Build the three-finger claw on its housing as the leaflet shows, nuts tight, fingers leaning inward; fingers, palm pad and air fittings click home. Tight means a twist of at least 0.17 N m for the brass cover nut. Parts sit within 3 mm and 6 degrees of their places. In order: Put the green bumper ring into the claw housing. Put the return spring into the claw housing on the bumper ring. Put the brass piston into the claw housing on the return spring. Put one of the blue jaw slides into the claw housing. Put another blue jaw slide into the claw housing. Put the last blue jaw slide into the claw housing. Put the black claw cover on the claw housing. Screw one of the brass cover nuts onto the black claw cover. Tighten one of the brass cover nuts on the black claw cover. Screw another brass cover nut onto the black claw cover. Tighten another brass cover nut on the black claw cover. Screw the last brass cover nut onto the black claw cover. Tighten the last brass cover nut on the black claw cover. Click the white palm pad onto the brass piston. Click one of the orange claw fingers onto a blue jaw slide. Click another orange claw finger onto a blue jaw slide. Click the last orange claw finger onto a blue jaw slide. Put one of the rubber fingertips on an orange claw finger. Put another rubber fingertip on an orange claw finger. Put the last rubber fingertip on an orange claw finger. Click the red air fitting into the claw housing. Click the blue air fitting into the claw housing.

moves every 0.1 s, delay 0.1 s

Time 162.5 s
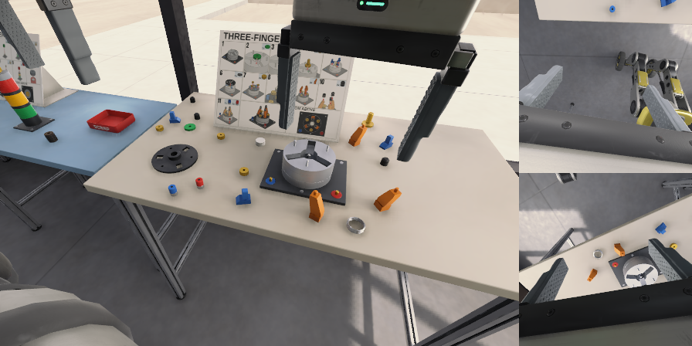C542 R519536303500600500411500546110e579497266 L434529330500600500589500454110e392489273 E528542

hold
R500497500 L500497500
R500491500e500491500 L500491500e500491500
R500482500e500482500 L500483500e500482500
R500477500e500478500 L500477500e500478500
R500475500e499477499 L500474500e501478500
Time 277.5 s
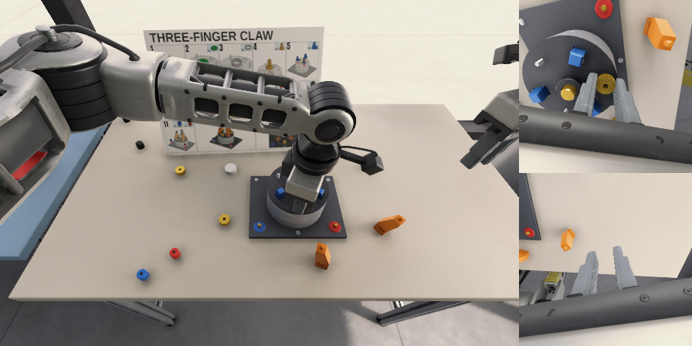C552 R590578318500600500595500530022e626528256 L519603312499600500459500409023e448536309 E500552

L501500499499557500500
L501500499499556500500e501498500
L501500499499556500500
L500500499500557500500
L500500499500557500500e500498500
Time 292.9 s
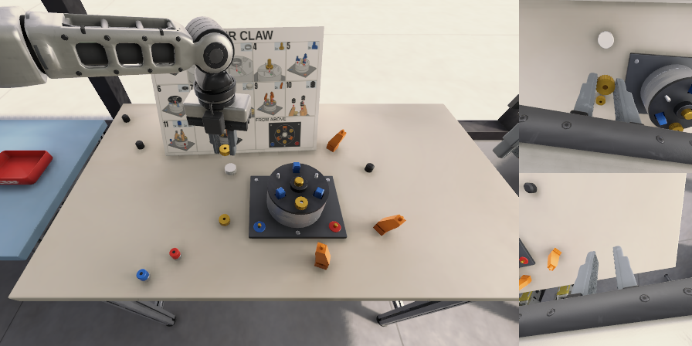C552 R607578323500600499600500501022e627528254 L482595340500600500600500491023e418527305 E500552

L528496494500467500500e522496506
L529496493500466500500e522498505
L530497493501466500500e525499505
L532497493501467500500e527497504
L534497493500467499500
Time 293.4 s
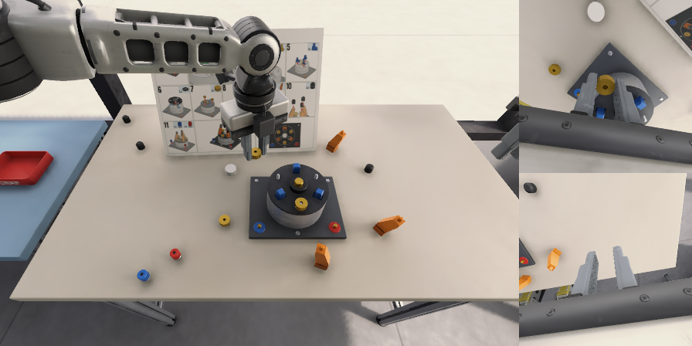C552 R607579323500600499600500501022e627529254 L498594336499600500585500553023e431526308 E500552

L538498492500467499500
L542499490500468500500
L546499489500470500500
L545499490501474500500
L535500493501481500500
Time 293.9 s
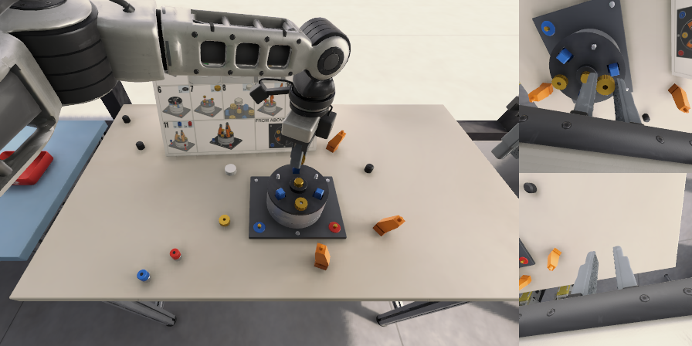C552 R607579323500600499600500501022e626528254 L521593331500600500540500591023e451527309 E500552

L523501495500488499500e522498495
L511501498500495499500e510497497
Le503501500
L500499500500500500500
hold
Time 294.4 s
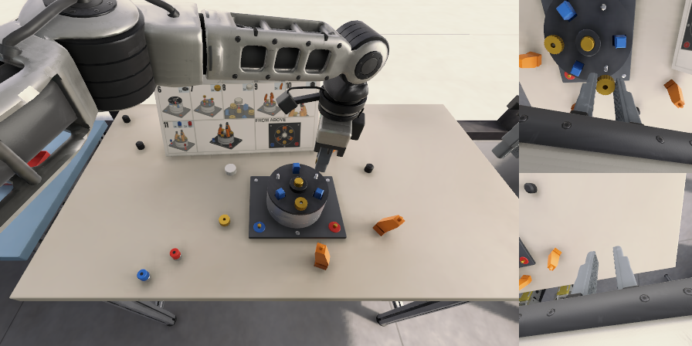C552 R607579323500600499600500501022e626529254 L530593330500600500526500597023e462528307 E500552

hold
L499503500
L497505501
L498507501
L499508500
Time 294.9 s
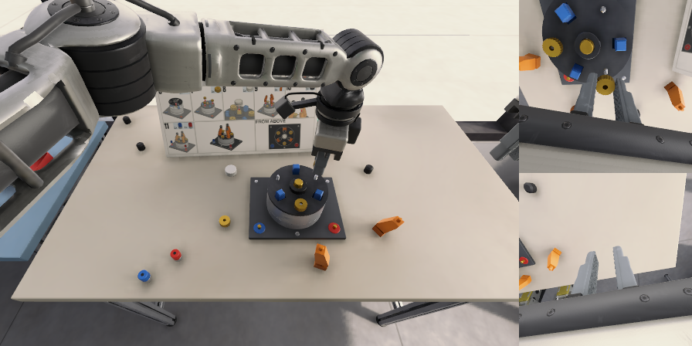C552 R607580323500600499600500501022e626529254 L529595330500600500526500597023e461529307 E500552

L500508500
L500508500
L500508500
L500507500
L500506500
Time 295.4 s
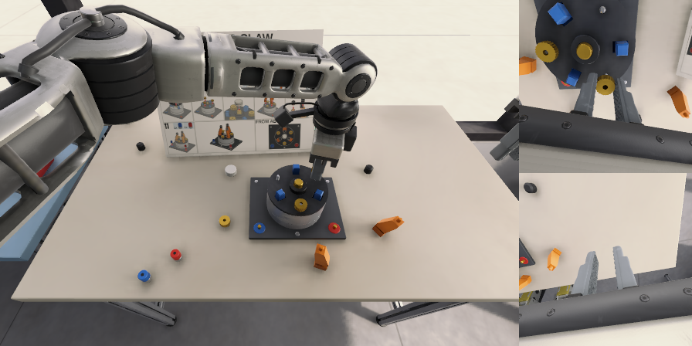C552 R607580323500600499600500501022e627529254 L529600330500600500526500597023e462531307 E500552

L500505500
L500504500
L500503500
L500504500
L500504500
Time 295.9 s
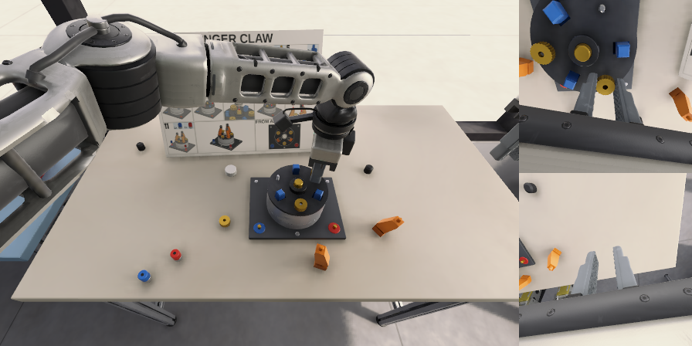C552 R607580323500600499600500501022e626529254 L529602330500600500526500597023e462533307 E500552

L500504500
L499503500
hold
hold
L499502500500514500500
L499502500500530500500
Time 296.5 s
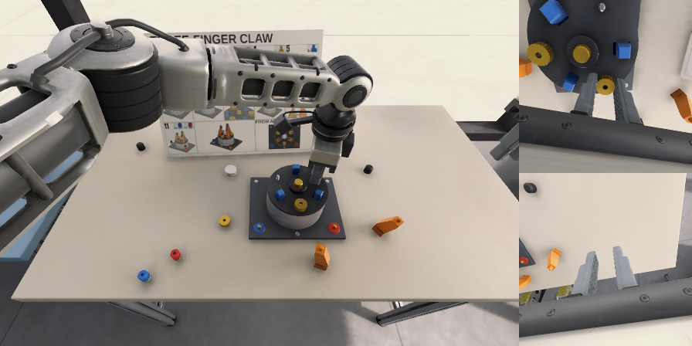C552 R607580323500600499600500501022e626529254 L529604330500600500526500597023e462534307 E500552

L499502500500543500500e499498500
L499502499500551500500
L499502499500554501500
L499502499500555501500
L498502499500555501500e500501500
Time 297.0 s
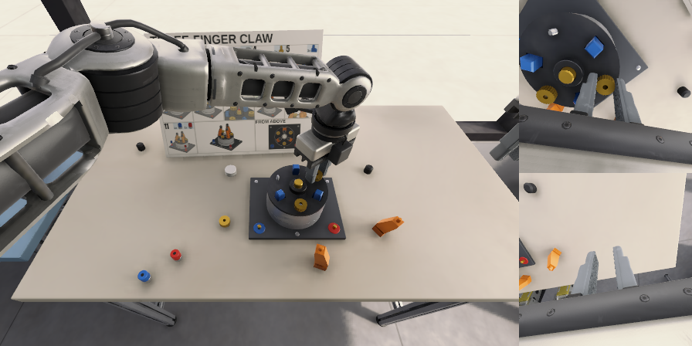C552 R607580323500600499600500501022e626529254 L529604330500600500582499557023e462534307 E500552

L498502499500555501500
L498502499500555501500
L498502499499555501500e501500500
L497502499499555501500
L497502499500555501500
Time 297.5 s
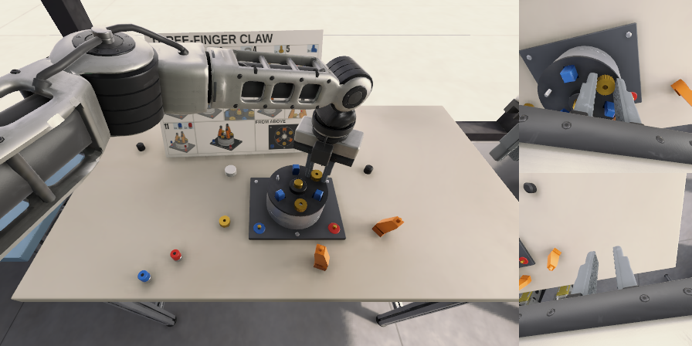C552 R607580323500600499600500501022e626529254 L529604330501600501591500458023e462535307 E500552

L497502499500555501500
L497502499500555501500e500500500
L497502500500555501500
L497502500500555501500
L497502500500554501500e500500500
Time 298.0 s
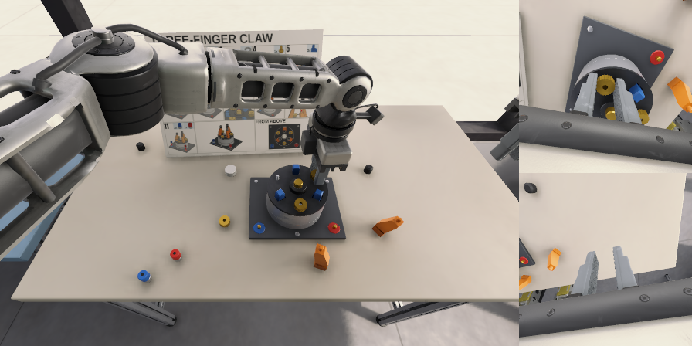C552 R607580323500600499600500501022e626529254 L529604330501600500498500400023e462535307 E500552

L497502500501554501500
L497502500501555501500
L497502501500555501500e501500500
L497502501500555501500
L497502501501555501500
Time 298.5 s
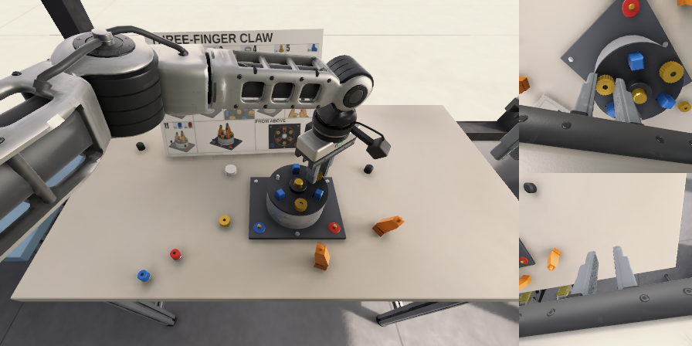C552 R607579323500600499600500501022e626529254 L529604330501600500413500450023e462535307 E500552

L497502501500555501500
L498502501500555501500e499499499
L498502501500555500500
L498502501500553500500
L498502501501543501500
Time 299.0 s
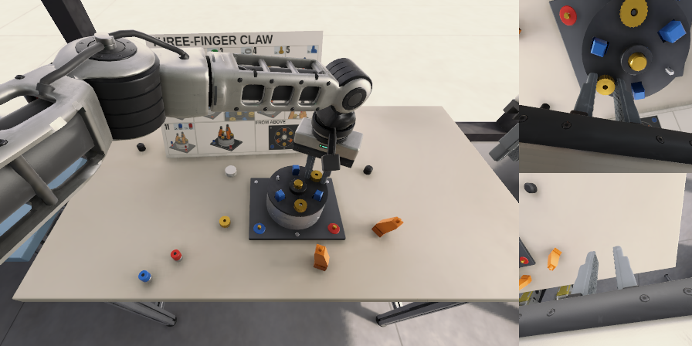C552 R607580323500600499600500501022e626529254 L529604330500600500409500541023e462536307 E500552

L498502501500531500500e501498501
L499502501500517500500
hold
hold
R500500500
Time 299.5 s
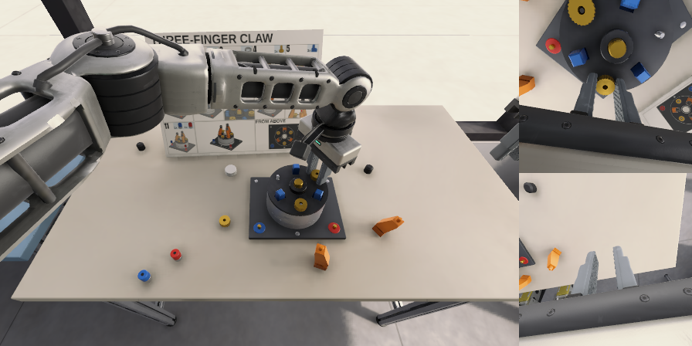C552 R607580323500600499600500501022e626529254 L529604330500600500447500585023e462535307 E500552

L500500500500500500500
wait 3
L500500500500500500510
L500500500500500500509
hold
hold
L500500500500499500500
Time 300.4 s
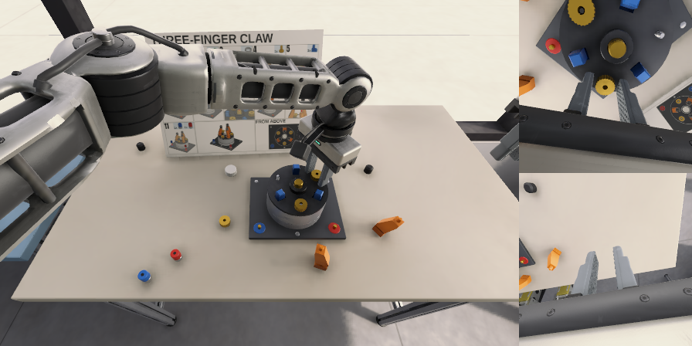C552 R607580323500600499600500501022e627529254 L529604330500600500447500585032e462535307 E500552

L499501500500488500500
L499501501500473500500
L499501501500459501500
L500501500500449501500e500498499
L501500499501444500500
